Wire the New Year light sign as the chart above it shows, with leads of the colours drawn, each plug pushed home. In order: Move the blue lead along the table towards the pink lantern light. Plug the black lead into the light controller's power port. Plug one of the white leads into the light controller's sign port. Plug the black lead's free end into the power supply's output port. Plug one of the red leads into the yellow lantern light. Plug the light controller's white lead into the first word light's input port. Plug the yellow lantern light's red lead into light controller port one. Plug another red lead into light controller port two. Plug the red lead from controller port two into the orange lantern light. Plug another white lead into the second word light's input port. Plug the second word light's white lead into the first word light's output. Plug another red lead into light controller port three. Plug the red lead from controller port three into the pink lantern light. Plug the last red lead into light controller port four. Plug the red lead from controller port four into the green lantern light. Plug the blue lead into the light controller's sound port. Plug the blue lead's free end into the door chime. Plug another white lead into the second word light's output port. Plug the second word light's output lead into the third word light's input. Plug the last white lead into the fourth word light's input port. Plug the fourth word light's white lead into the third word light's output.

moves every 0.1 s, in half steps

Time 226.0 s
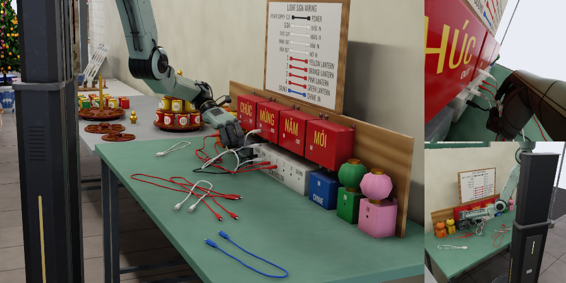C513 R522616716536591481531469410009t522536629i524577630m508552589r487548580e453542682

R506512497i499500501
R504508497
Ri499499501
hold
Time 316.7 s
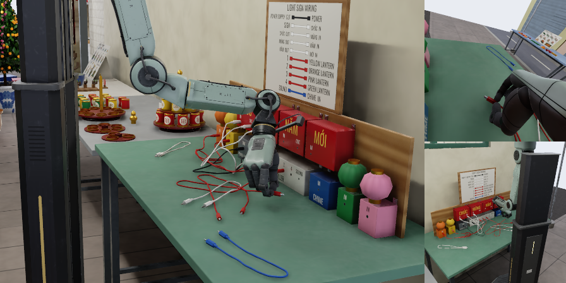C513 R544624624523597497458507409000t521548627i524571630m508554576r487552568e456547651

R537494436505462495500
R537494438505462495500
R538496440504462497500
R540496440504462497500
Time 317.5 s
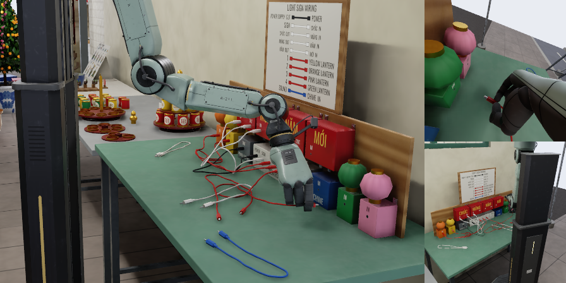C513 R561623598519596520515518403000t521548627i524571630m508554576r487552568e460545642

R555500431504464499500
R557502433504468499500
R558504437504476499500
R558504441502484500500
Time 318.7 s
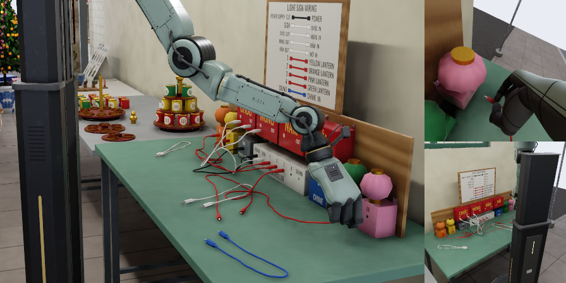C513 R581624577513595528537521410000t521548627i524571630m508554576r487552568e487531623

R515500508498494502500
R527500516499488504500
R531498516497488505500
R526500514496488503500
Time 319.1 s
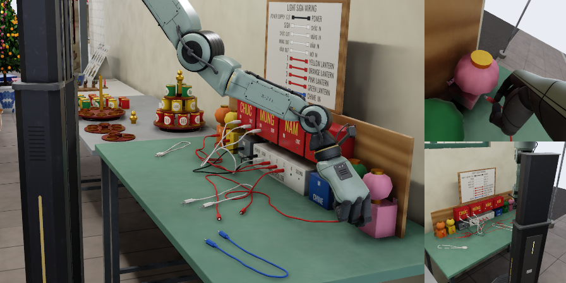C513 R586624580508596527543520412000t521548627i524571630m508554576r487552568e493528622

R518498510
R509498505
R507498503
R507500503
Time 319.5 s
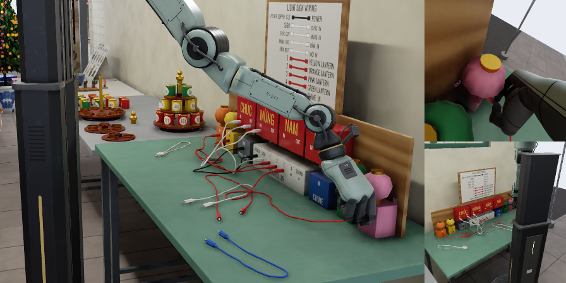C513 R588624581508596526545520413000t521548627i524571630m508554576r487552568e496525622

hold
hold
R505500503
R507498503
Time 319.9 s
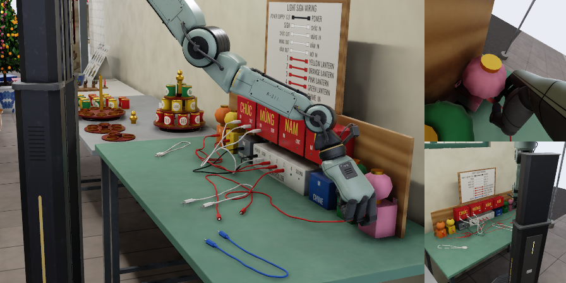C513 R588624581508596526545520413000t521548627i524571630m508554576r487552568e496525622

R509498505
R511498504
R513498506
R515496506
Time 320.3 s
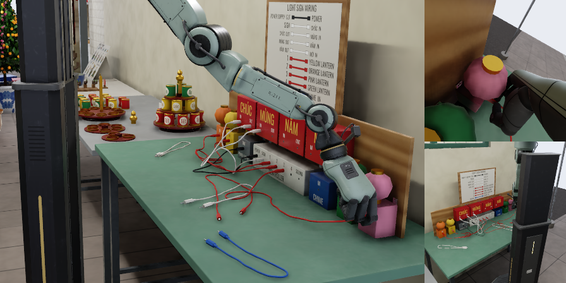C513 R589624581508596527545520413000t520548627i524571630m508554576r487552568e497524622

R517494508
R517494508
R518498510
R516502510
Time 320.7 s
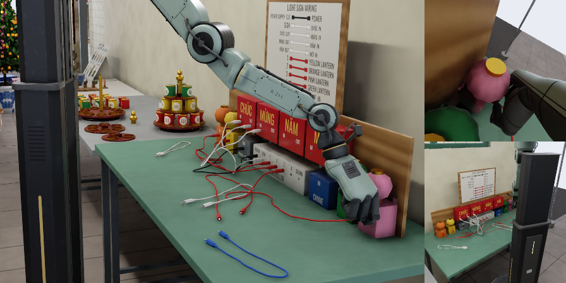C513 R590624582508596527545521413000t520548627i524571630m508554576r487552568e499522621

R515496506
R515492504
R515494506500498500500
R515496506
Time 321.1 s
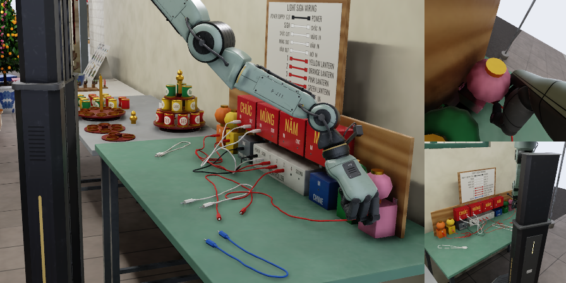C513 R590624582507596527545521413000t520548627i524571630m508554576r487552568e500522621

hold
hold
R509498505
R502498502
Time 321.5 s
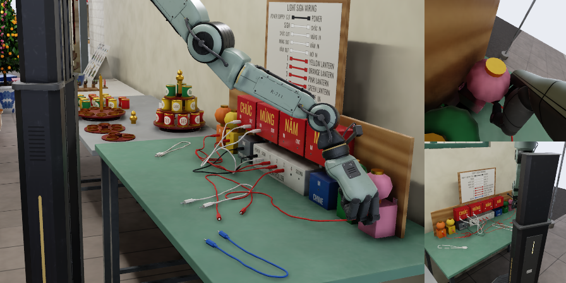C513 R590624582508596527545521413000t520548627i524571630m508554576r487552568e499522621

R496500501
R492502499
R492502499
hold
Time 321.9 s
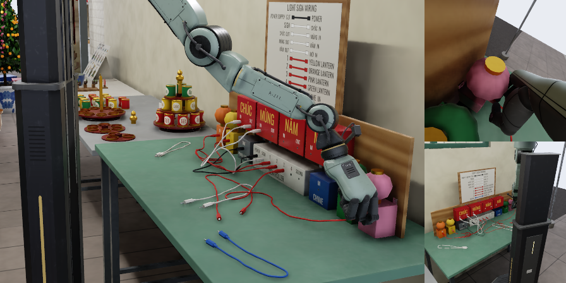C513 R589624582508596527545520413000t522548627i524571630m508554576r487552568e497524622

R495500497
hold
Rt502515492i503485492
Rt501505498i501495498
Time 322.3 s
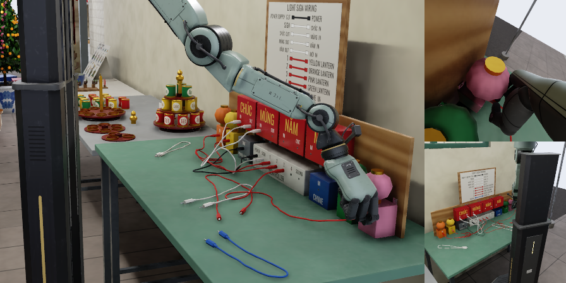C513 R589624581508596527546520413000t522548628i524571631m508554576r487552568e497524622

R496502499t500499500i500501500
hold
R498502500i500501500
Rt500499500i500501500
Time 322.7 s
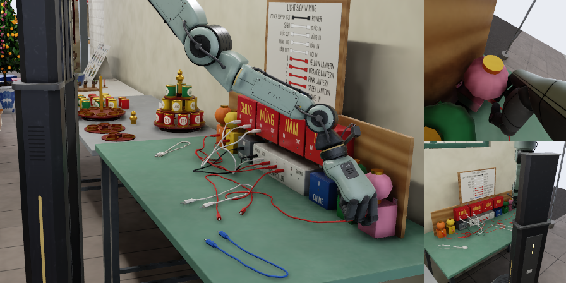C513 R589624581507596527545521413000t522547628i524572631m508554576r487552568e497524622

R498498500t500497500i499504500
R485490494t500491501i499507500m500499504r500498503
R470482486t500491501i499505500m500499507r500497507
R457476482i500501500m500500507r500497508
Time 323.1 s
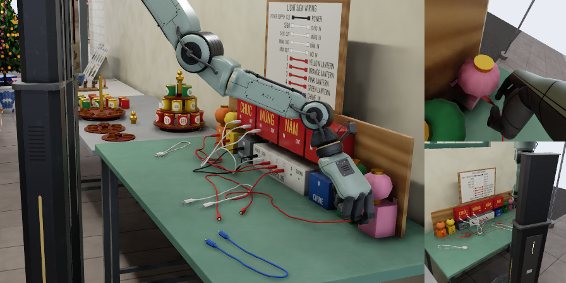C513 R585621579508596527545520413007t522539628i523578631m508553581r487549572e492528623

R449472481t500497500m500500507r500499507
R446472480m500500506r500499505
R450474479m500499505
R457478482r500500502
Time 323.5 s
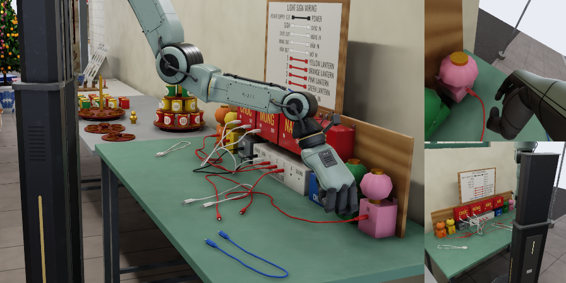C513 R574615575508596526545520413008t522537628i524577631m508552588r487548579e479536625

R468484487m500500502
R483490492
hold
hold
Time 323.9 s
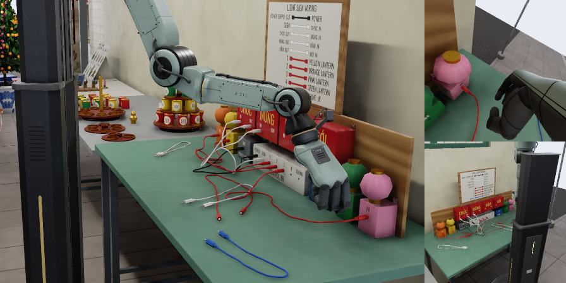C513 R570614574508596527545520413009t522537628i524577631m508552590r487549579e475538626

hold
R500500500
hold
hold
R494504515498516500500
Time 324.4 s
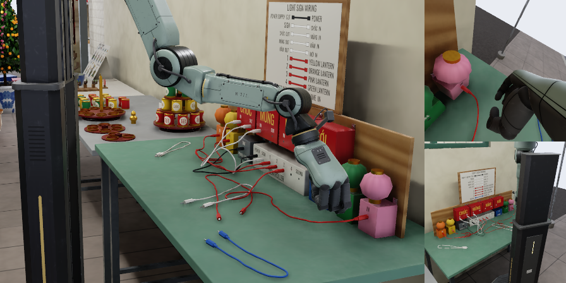C513 R570614574508596527545521413009t522537628i524577631m508552590r487549579e475538626

R488510528496532501500
R483512537496544499500
R483510537494548499500
R481510537494552501500
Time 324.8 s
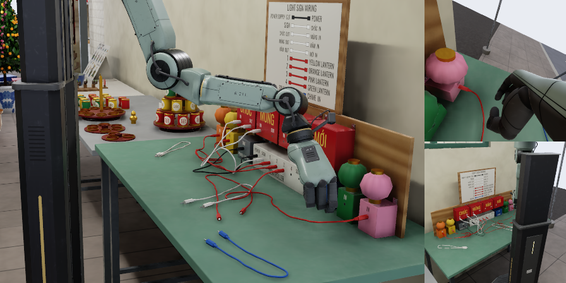C513 R567616580515597520517517403009t522537628i524577631m508552590r487549579e472541633

R479510535494554501500
R475512538494556503500
R470512543495560505500
R464510546493564505500
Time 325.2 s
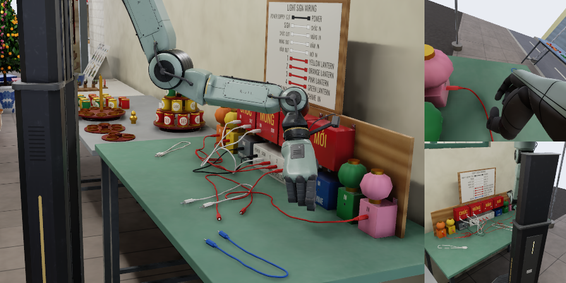C513 R562618588521598507474513404009t522537628i524577631m508552590r487549579e473541638

R459510548493566505500
R453512551495568507500
R446512556497568508500
R436512562497568508500
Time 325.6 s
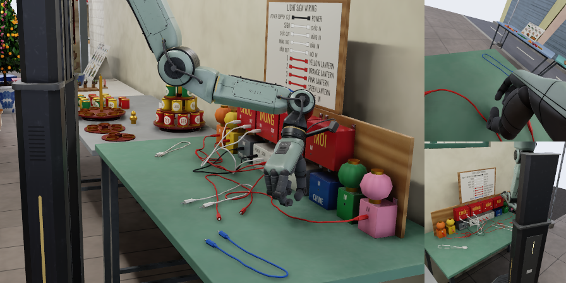C513 R551620599518598492430507429009t522537628i524577631m508552590r487549579e478539642

R427512567499566508500
R421512570501562510500
R419512568501554510500
R422510564501544508500
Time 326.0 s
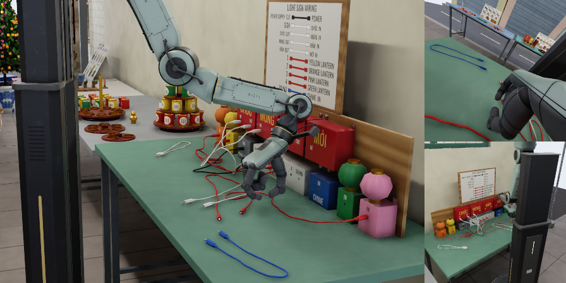C513 R534623613507598484405502468009t522537628i524577631m508552590r487549579e477540645

R435510552503528506500
R455508537505512503500
R477504520
hold
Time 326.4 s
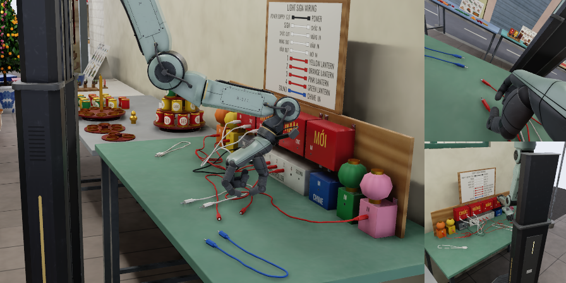C513 R524624621503599484402500480009t522537628i524577631m508553590r487549579e470543647

R500500502
hold
R500500500500500500500
hold
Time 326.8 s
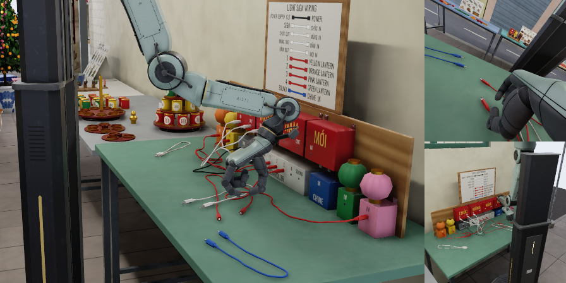C513 R524624621503599485402500480009t522537628i524577631m508553590r487549579e470543647

hold
R498502498503500492500
R497506496503500481500
R495508495504502473500
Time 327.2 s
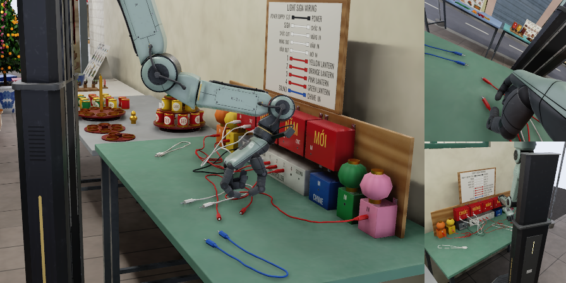C513 R524625621512598486402509481009t522537628i524577631m508552590r487549579e465544647

R495506495507502467500
R495508495507500463500
R497508492507500465500
R497512492504500475500
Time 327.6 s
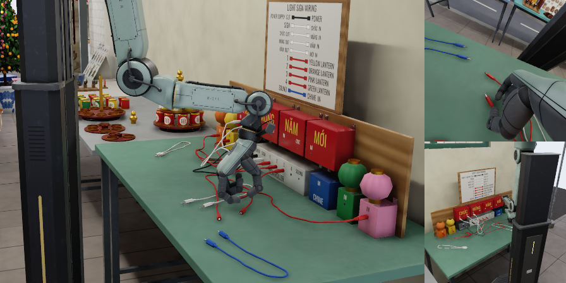C513 R524626620536593491408535483009t522537628i524577631m508553590r487549579e449548647

R497514492
R499514494498500512500
R501512494494502531500
R503508495491502538500
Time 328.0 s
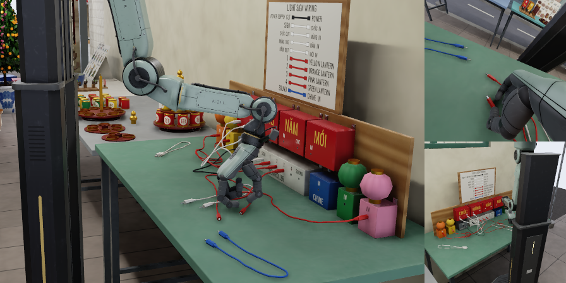C513 R523630618525596489404523483009t522537628i524577631m508553590r487549579e453547646

R502508498493500537500
R500508500494500531500
R500508498496500525500
R500514498498500514500
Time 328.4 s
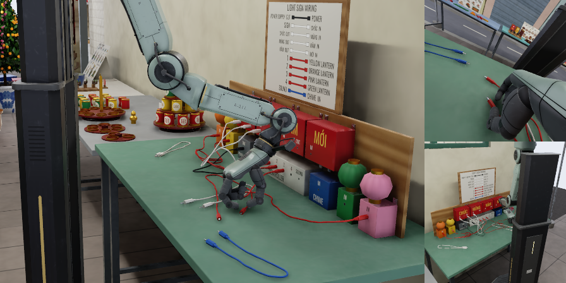C513 R522632617504599485402501482009t522537628i524577631m508553590r487549579e470543645

R500520498
R498514498
hold
R500500500500500500500
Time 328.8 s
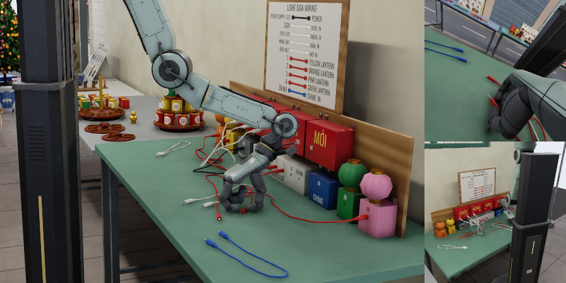C513 R522634617503599485402500482009t522537628i524577631m508553590r487549579e473542645

hold
hold
R500502500t500501500i500498500
Rt500504500i500495500
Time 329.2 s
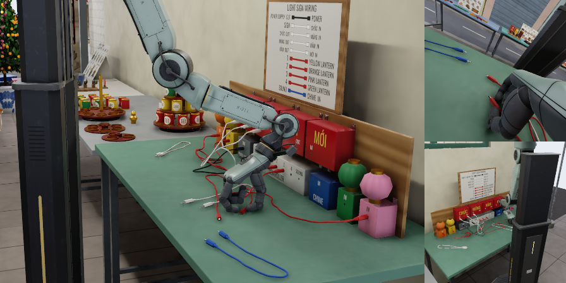C513 R522634617503599485402500482008t522537628i524576630m508553590r487549579e473542645

R500502500
Ri500495500
Ri500495500
Rt500496500i500499500
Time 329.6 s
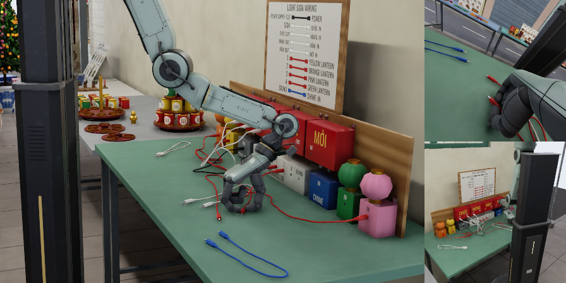C513 R522634617503599485402500482002t522541628i524570631m508553590r487549579e473541645

Rt501500499i501498499m500500499r500500499
Rt501503499i501497499m500500498r500500498
Ri501496499m500500497r500500497
Ri500497499
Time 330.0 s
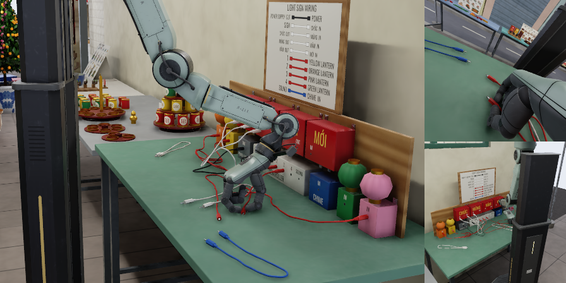C513 R522635617503599485402500482000t523541628i525568630m508553587r487549577e473541645

Ri500497499m500500498
Rt500503499
hold
hold
